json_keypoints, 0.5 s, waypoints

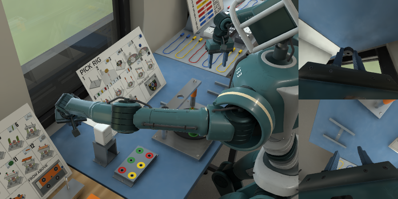R 332 -292 938, 0 0 -100, 70 71 0, 56. L 677 273 848, 34 -37 -87, 74 67 1, 28. Base. Camera -139 934 1780, 44 -64 -63, -83 -56 -1
{"right": {"points": [331.5, -291.4, 1058.2, 305.4, -318.8, 938.2, 358.6, -264.6, 938.3]}, "left": {"points": [636.5, 317.2, 952.0, 695.2, 289.3, 848.3, 659.3, 257.1, 847.8]}, "base": [0.0, 0.0, 0.000]}

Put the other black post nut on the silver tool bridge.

{"right": {"points": [331.3, -291.4, 1058.3, 305.2, -318.8, 938.3, 358.4, -264.7, 938.4]}, "left": {"points": [551.5, 305.9, 1043.8, 587.2, 255.2, 939.6, 553.7, 243.9, 939.6]}, "base": [-0.1, -0.1, 0.000]}
